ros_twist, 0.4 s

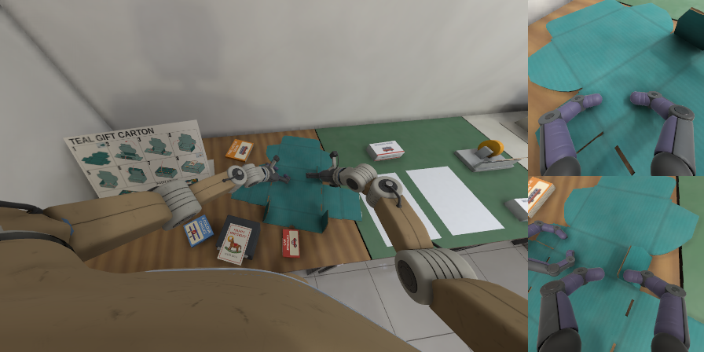R 555 -88 54, 51 42 -75, 44 -88 -19, 25, tips 0 -24 130, 0 17 129. L 568 53 5, 65 -42 -63, -54 -84 1, 37, tips 0 27 130, 0 -27 130. Base. Head 14 55. Camera 83 17 658, 56 14 -82, 24 -97 0

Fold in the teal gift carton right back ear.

right_twist: {linear: {x: -0.005, y: 0.048, z: -0.085}, angular: {x: 0.05, y: -0.09, z: 0.17}}
right_gripper: {position: 0.015}
right_thumb: {thumb_x: 0.000, thumb_y: 0.011, thumb_z: -0.005}
right_index: {index_x: 0.000, index_y: -0.011, index_z: -0.004}
left_twist: {linear: {x: 0.001, y: 0.002, z: 0.011}, angular: {x: 0.00, y: 0.00, z: 0.00}}
left_gripper: {position: 0.059}
left_thumb: {thumb_x: 0.000, thumb_y: 0.009, thumb_z: 0.000}
left_index: {index_x: 0.000, index_y: -0.011, index_z: 0.000}
cmd_vel: {linear: {x: 0.000, y: 0.000}, angular: {z: 0.000}}
head: {pan: 0.00, tilt: 0.00}
